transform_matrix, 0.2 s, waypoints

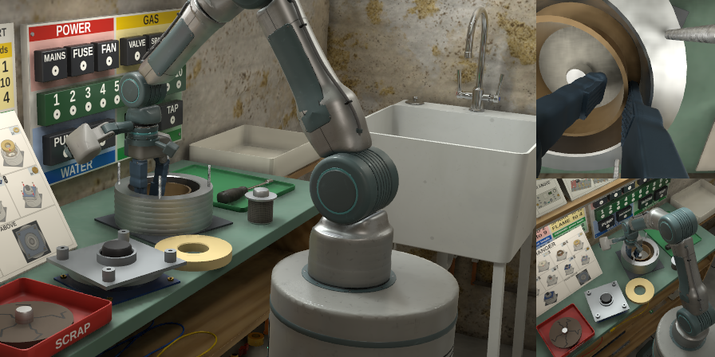R 527 -119 59, 0 0 -100, 38 93 0, 24. Base. Camera -357 1470 632, 34 -90 -27, -93 -36 4
matrix: -0.925 0.380 0.003 0.527 0.380 0.925 0.002 -0.119 -0.002 0.003 -1.000 0.059; gripper: 0.024
base: 0.000 0.000 0.000

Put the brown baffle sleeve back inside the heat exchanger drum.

matrix: -0.925 0.380 0.004 0.527 0.380 0.925 -0.002 -0.117 -0.004 0.000 -1.000 0.081
base: 0.001 0.001 0.000
